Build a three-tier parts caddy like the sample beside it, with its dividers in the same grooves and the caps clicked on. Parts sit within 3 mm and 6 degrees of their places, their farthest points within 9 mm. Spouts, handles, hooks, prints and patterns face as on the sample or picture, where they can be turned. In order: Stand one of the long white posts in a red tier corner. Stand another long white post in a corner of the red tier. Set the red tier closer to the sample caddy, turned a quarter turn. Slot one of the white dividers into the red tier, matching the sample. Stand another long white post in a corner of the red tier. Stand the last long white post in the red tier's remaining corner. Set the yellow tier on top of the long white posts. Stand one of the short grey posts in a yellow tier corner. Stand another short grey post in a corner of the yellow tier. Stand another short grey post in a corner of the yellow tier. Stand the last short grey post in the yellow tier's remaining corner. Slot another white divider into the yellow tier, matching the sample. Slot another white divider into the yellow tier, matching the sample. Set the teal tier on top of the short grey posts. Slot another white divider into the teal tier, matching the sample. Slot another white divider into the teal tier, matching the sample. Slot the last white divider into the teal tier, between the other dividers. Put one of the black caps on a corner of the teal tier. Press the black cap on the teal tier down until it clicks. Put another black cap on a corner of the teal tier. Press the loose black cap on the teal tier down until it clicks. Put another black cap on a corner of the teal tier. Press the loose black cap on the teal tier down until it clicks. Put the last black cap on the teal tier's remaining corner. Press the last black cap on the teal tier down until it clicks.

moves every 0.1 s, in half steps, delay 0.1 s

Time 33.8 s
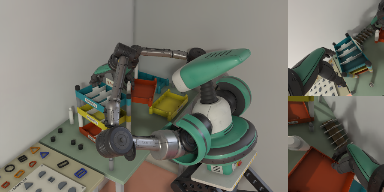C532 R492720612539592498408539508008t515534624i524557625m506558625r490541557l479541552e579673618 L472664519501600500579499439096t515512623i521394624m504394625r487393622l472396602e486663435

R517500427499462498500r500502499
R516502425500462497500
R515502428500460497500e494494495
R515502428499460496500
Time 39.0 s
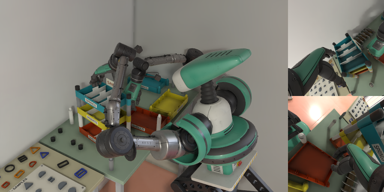C532 R498713567507594534451533419022t515528624i524565626m507565625r490541565l479540558e573673614 L472664519501600500579499439096t515512623i521394624m504394625r487393622l472396602e486663435

R448458583495498516500
R439468575495498516500
R426482564495498516500e477504487
R413492554496496518500e469506479
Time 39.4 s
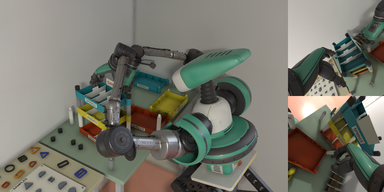C532 R487705583495595530450523417022t515528624i524565626m507565625r490541566l478540560e575674616 L472664519501600500579499439096t515512623i521394624m504394625r487393622l472396602e486663435

R404504543496496521500e455512471
R397514530496496521500e444516460
R396526522495498519500
R399534516496498518500
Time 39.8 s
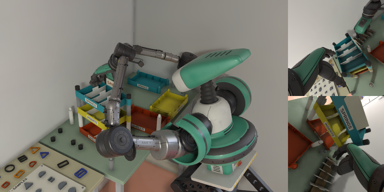C532 R464707592481595525449512415022t515528624i524565626m507565625r490541566l478540560e563677607 L472664520501600500579499439096t515512623i521394624m504394625r487393622l472396602e486663435

R411548512496498518500
R426556509496498518500
R445570507496498518500
R464574505498498517500
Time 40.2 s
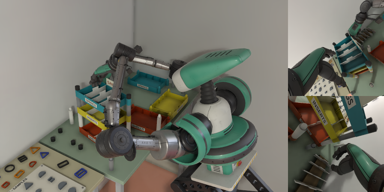C532 R449717594471593522449505414022t515528624i524565626m507565625r490541566l478540560e555682599 L472664519501600500579499439096t515512623i521394624m504394625r487393622l472396602e486663435

R481566502498498511500
R491548502499498508500
R497526500
hold
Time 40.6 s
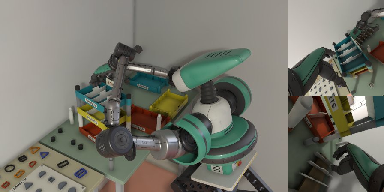C532 R445729595464591521450500413022t515528624i524565626m507565625r490541566l478540560e554690598 L472664520501600500579499439096t515512623i521394624m504394625r487393622l472396602e486663435

hold
hold
R502514499t500503500i500496500m500497500
R500528497t500506500i500494500m500495500
R500534500i500494500
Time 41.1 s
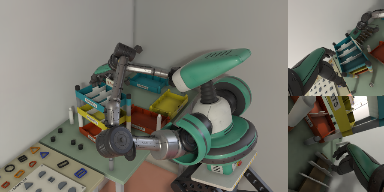C532 R445730594464591521450500413021t515529624i524564626m507564625r490541566l478540560e554692598 L472664519501600500579499439096t515512623i521394624m504394625r487393622l472396602e486663434

R500526500t500505500i500494500m500495500
R500514500t500505500i500494500m500495500
Rt500505500i499494500m500495500
Rt500505500i499494500m500495500
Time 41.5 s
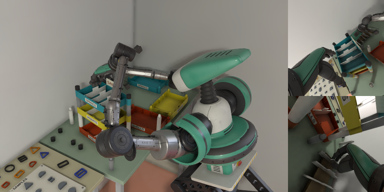C532 R445736594464591521450500413007t515535625i524557626m507558625r490541566l478540560e554695598 L472664519501600500579499439096t515512623i521394624m504394625r487393622l472396602e486663435

Rt500505500m500495500
Rt500502499i500497499m500499500
Rt501507498i499496498m499499499r500500499l501500499
Rt502511495i499495497m499497497r500500497l501500497
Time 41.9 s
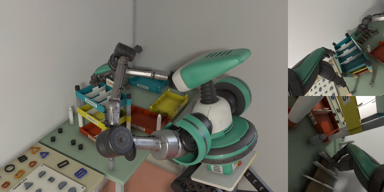C532 R445735594464591521450500413000t514537625i524552626m507554626r490541566l478540560e554695598 L472664519501600500579499439096t515512623i521394624m504394625r487393622l472396602e486663434

R500498500t502514495i499496498m499496498
R500486500i499496498m500497498r500500497e498486501
R502472499500502500500t502513496r500500497l500500498
R502454499500508500500t502512496l500500498
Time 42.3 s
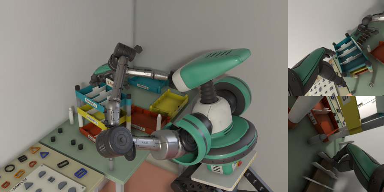C532 R445734594464591521450500413000t515538624i523551626m506552624r490540563l479540557e554693599 L472664519501600500579499439096t515512623i521394624m504394625r487393622l472396602e486663435

R502442499500516500500m500498499r500500497l500500498
R500418500500524500500i499498499r500500497l500501498
R500402497500532500500
R500388497500536500500m499496498r500501497l500501498e507432500
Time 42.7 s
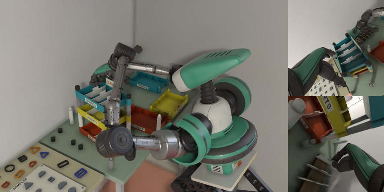C532 R445723594466591524442500419000t514538624i523550625m506554625r490540560l479540554e555688600 L472664520501600500579499439096t515512623i521394624m504394625r487393622l472396602e486663435

R504390495500538500500e506428495
R512396493500536500500
R524412489502534499500i500498499r499501499l500501498
R536426488500530500500
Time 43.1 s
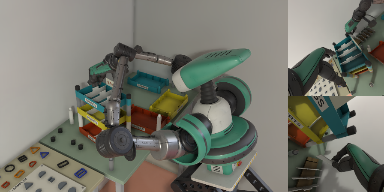C532 R447699593474591532421500438000t514538624i523550625m506554624r490541557l478541552e558672600 L472664519501600500579499439096t515512623i521394624m504394625r487393622l472396602e486663435

R551444481500528500500
R567464476500530500500r500501499
R581480471500532500500e560456535
R591496468499534498500e561456531
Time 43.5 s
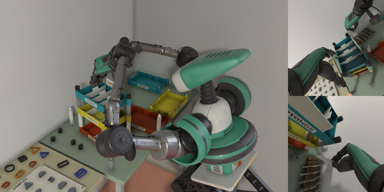C532 R456690590480591537412500453000t514538624i523550625m506554624r490542556l478542551e565665605 L472664519501600500579499439096t515512623i521394624m504394625r487393622l472396602e486663435

R599504465499536498500
R604510461499538498500
R604510461499540498500
R605510463499540498500
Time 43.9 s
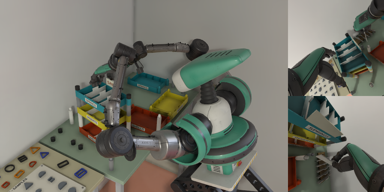C532 R479690582491591540402499480000t514538624i523550625m506554624r490543556l478542550e580656611 L472664519501600500579499439096t515512623i521394624m504394625r487393622l472396602e486663435

R603512464499540498500e537466499
R597520466500538497500
R589530468500536497500
R575548473500534497500
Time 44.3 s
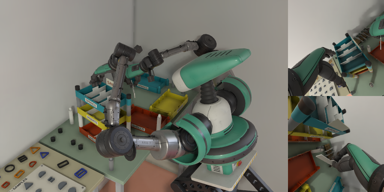C532 R497693576500591541400498503000t514538624i523550625m506554624r490543556l478542550e586652612 L472664519501600500579499439096t515512623i521394624m504394625r487393622l472396602e486663435

R559562478499534498500
R541582484499534498500e472502486
R526594491500536497500e457510483
R511598494500536497500e447516480
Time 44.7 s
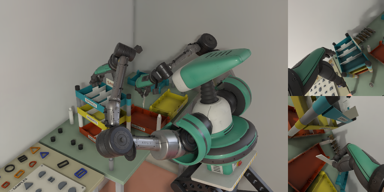C532 R510705572510591539404499527000t514538624i523550625m506554624r490543556l478542550e585651611 L472664519501600500579499439096t515512623i521394624m504394625r487393622l472396602e486663434

R503594498499532498500e445526481
R500572500500522500500t504513496i500499499r500501500e460522488
R502548499500510500500e475518494
R502524499e489506496
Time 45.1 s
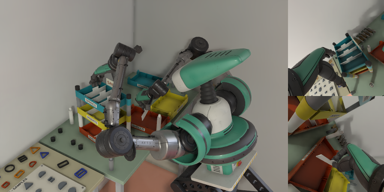C532 R512725571519591536412500548000t514538624i523550625m506554624r490543556l478542550e574656607 L472664519501600500579499439096t515512623i521394624m504394625r487393622l472396602e486663435

Re497502500
R500500500500500500500
hold
R500500500500502500500
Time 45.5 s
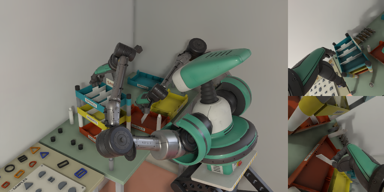C532 R512727571519591536412500548000t514538624i524550625m506554624r490543556l478542550e573656607 L472664519501600500579499439096t515512623i521394624m504394625r487393622l472396602e486663434

R498500501502510506500
R496502501504518509500
R497506500504516509500
R497508500502510506500
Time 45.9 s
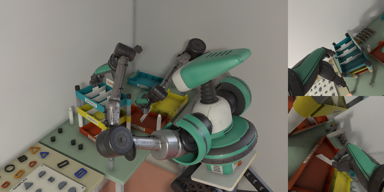C532 R511727571519591536416496553000t514538624i524550625m506554624r490543556l478542550e572656606 L472664519501600500579499439096t515512623i521394624m504394625r487393622l472396602e486663434

R500506500
R500506500501502502500
R500514500
R500522500
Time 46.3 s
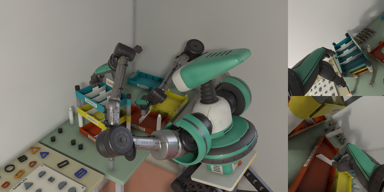C532 R511728571518592536418493557000t514538624i524550625m506554624r490543556l478542550e570657605 L472664519501600500579499439096t515512623i521394624m504394625r487393622l472396602e486663434

R502528499
R503538500499500498500
R501542502
R502538503
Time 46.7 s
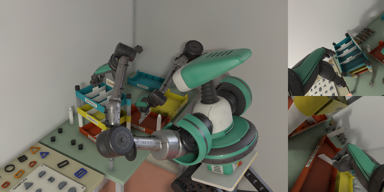C532 R511732571517591537419492558000t512539624i524550625m505554624r490543556l478542550e569659604 L472664519501600500579499439096t515512623i521394624m504394625r487393622l472396602e486663434

Rt508512496i499498499
R504518502t505511497i499496498
hold
hold
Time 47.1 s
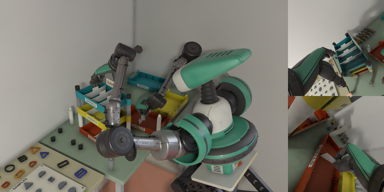C532 R511734571517591537419492558000t511539624i523550625m505554624r490543556l478542550e568660604 L472664519501600500579499439096t515512623i521394624m504394625r487393622l472396602e486663434

R502504503e503492498
R504490502e508488501
R502478503e512486503
R501466502
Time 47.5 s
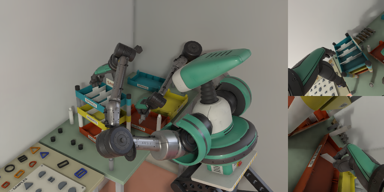C532 R511733571518592536419493558000t511538624i523549625m506554625r490543556l478542550e569659604 L472664519501600500579499439096t515512623i521394624m504394625r487393622l472396602e486663435

R502464499
R500466497
R500480500
Ri499498499m500495498
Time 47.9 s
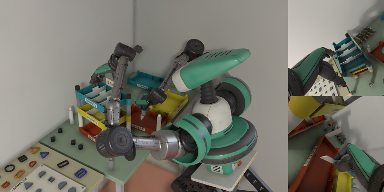C532 R511727571518592536418493558000t511538624i523548625m506554625r490543556l478542550e571657605 L472664519501600500579499439096t515512623i521394624m504394625r487393622l472396602e486663435

hold
hold
hold
hold
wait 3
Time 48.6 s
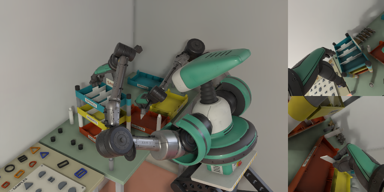C532 R511726571518592536418493558000t511538624i523549625m506554625r490543556l478542550e571656605 L472664519501600500579499439096t515512623i521394624m504394625r487393622l472396602e486663435

R499508498508510501500t504512496i500499499
R500514497517520502500
R499520496520522503500
R498520497514518502500
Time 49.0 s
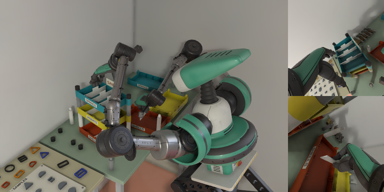C532 R511728571520589541424488564000t511539624i523549625m506554625r490543556l478542550e567656601 L472664519501600500579499439096t515512623i521394624m504394625r487393622l472396602e486663435

R500524500508512501500
R503524500506508501500
R502520499
R499514498
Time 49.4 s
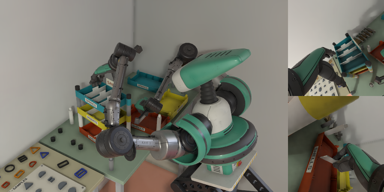C532 R511733571523586545429483569000t511539624i523549625m506554625r490543556l478542550e561659597 L472664520501600500579499439096t515512623i521394624m504394625r487393622l472396602e486663435

R500514500
R500520500m500494497e494504495
R502528499
R500530500
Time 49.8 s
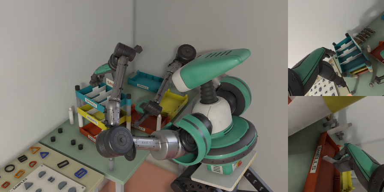C532 R511737571523586545429483569000t511539624i523549625m506554625r490543556l478542550e560660596 L472664520501600500579499439096t515512623i521394624m504394625r487393622l472396602e486663435

R500528500
R500520500
R502510499
R502504499
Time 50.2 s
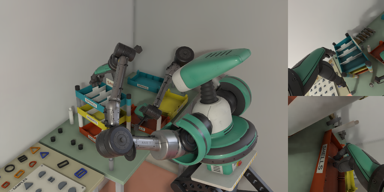C532 R511742571523586545429483569000t511539624i523549625m507554625r490543556l478542550e558663595 L472664519501600500579499439096t515512623i521394624m504394625r487393622l472396602e486663434

hold
hold
R500500500t503508497i500500499m499495497
R500498500t501503499m500498499
Rt500499500i500501500m500501500
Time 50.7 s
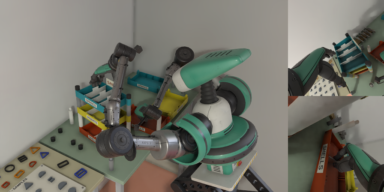C532 R511742571523587545429483569000t510538624i523548625m506554625r490543556l478542550e558663595 L472664519501600500579499439096t515512623i521394624m504394625r487393622l472396602e486663435

R501496502t500499500i500502501m500502500
Rt501499500i500504501m500502500
R500494500t501499500i501507502m500503500
R500486500t501495500i501509500m500506500r500499501l500499501
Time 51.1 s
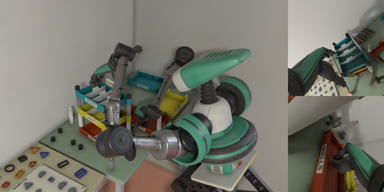C532 R511741571523587545429483569002t510536624i523549625m506556625r490543556l478542550e558663595 L472664519501600500579499439096t515512623i521394624m504394625r487393622l472396602e486663435

R500472500t503493500i500514500m500506500r500499502l501497503
R502452499t503496500i500511500r500498506l500499504
R502432499t503499500i500506500r500499504l501498504e522464503
R500410500t502501500r500499507l501499505e532448499
